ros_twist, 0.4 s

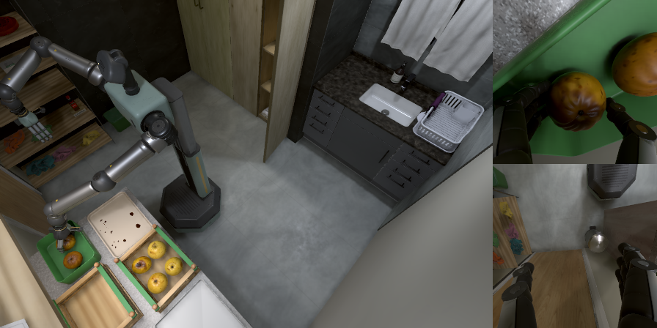R 503 -454 1212, 0 0 -100, 0 100 0, 126, tips 0 -75 145, 23 74 147, 0 74 147, -23 74 147. L 764 82 961, 36 -2 -93, 58 78 21, 86, tips 0 54 145, 23 -44 146, 0 -50 146, -23 -45 147. Base. Camera 367 1065 2427, -38 -37 -85, -70 71 0

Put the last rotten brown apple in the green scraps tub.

right_twist: {linear: {x: 0.002, y: 0.001, z: -0.001}, angular: {x: 0.00, y: 0.00, z: 0.00}}
right_gripper: {position: 0.126}
right_thumb: {thumb_x: 0.000, thumb_y: 0.000, thumb_z: 0.000}
right_index: {index_x: 0.000, index_y: 0.000, index_z: 0.000}
right_middle: {middle_x: 0.000, middle_y: 0.000, middle_z: 0.000}
right_ring: {ring_x: 0.000, ring_y: 0.000, ring_z: 0.000}
left_twist: {linear: {x: 0.002, y: 0.000, z: 0.008}, angular: {x: 0.00, y: 0.00, z: 0.00}}
left_gripper: {position: 0.086}
left_thumb: {thumb_x: 0.000, thumb_y: 0.038, thumb_z: -0.001}
left_index: {index_x: 0.000, index_y: -0.018, index_z: 0.001}
left_middle: {middle_x: 0.000, middle_y: -0.018, middle_z: 0.000}
left_ring: {ring_x: 0.000, ring_y: -0.019, ring_z: 0.001}
cmd_vel: {linear: {x: 0.000, y: 0.000}, angular: {z: 0.000}}
